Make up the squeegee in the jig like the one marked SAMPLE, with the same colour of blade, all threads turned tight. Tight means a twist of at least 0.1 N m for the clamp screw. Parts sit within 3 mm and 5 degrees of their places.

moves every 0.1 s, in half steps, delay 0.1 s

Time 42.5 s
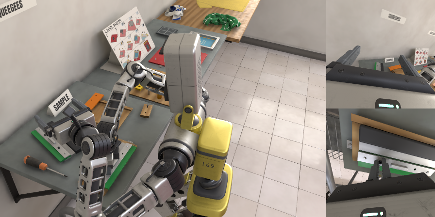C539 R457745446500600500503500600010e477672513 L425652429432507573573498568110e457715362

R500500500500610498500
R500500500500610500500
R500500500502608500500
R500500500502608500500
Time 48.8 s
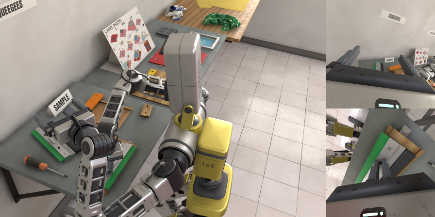C539 R457745446500600500403500474010e474683516 L425652429432507573573498568110e457715362

R500500500500608500500
R500500500500608500500
R500500500500608500500
R500500500500608500500
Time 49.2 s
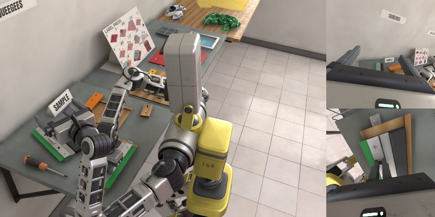C539 R457745446500600500416500554010e475679515 L425652429432507573573498568110e457715362

R500500500500608500500
R500500500500608500500
R500500500500608500500
R500498500500608498500
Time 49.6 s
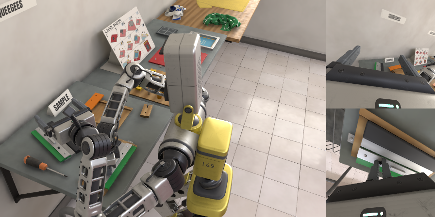C539 R457745446500600500483500599010e477674513 L425652429432507573573498568110e457715362

R500498500500608498500
R500498500500608500500e518466484
R500498500500608500500
R500498500502608500500
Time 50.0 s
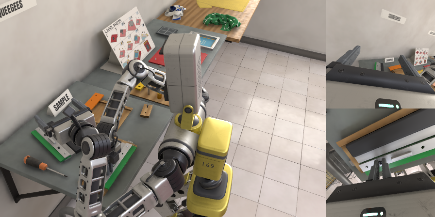C539 R457745446500600499562500579010e480668511 L425652429432507573573498568110e457715362

R500498500502608500500
R500498500500602500510
R500498500500562500508
R500500502500520500500
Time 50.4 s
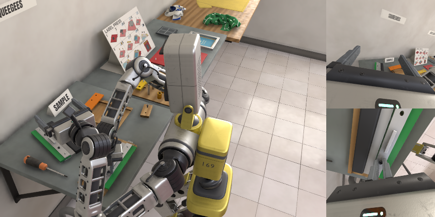C539 R457745446500600499600500509020e484662507 L425652429432507573573498568110e457715362

hold
hold
hold
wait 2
R500500500500454500500
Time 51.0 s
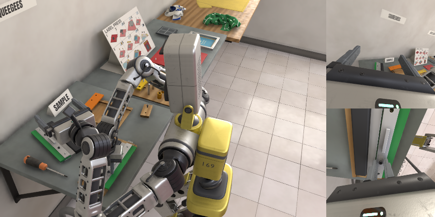C539 R457745446500600499600500500018e484661506 L425652429432507573573498568110e457715362

R500500500500408500500
R500500500500394500500
R500500500500392500500
R500500500500392500500
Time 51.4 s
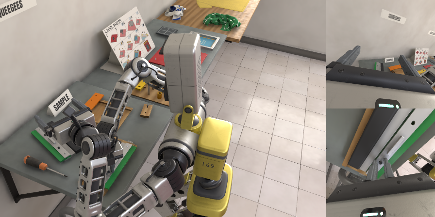C539 R457745446500600500585500553018e481665509 L425652429432507573573498568110e457715362

R500500500500392502500
R500500500500392502500
R500500500500392500500
R500500498500392500500
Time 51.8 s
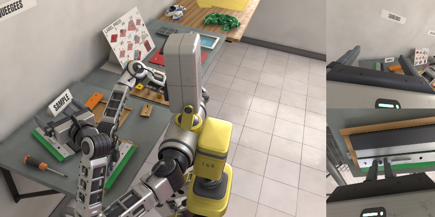C539 R457745446500600500518500598018e478671513 L425652429432507573573498568110e457715362

R500502500500392500500
R500502500500392500500
R500500500500392500500
R500500500500392500500
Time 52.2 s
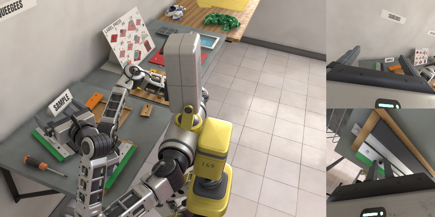C539 R457745446500600500439500579018e475677514 L425652429432507573573498568110e457715362

R500500500500392500500
R500500500500392500500
R500500500498392500500
R500500500500392500500
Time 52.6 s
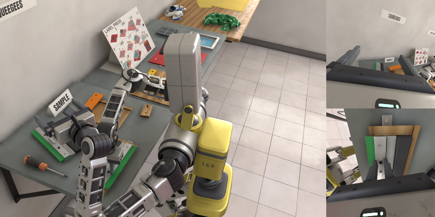C539 R457745446500600500400500509018e474682515 L425652429432507573573498568110e457715362

R500500500500390500500
R500500500500390500500
R500500500500392500500
R500500500500392500500
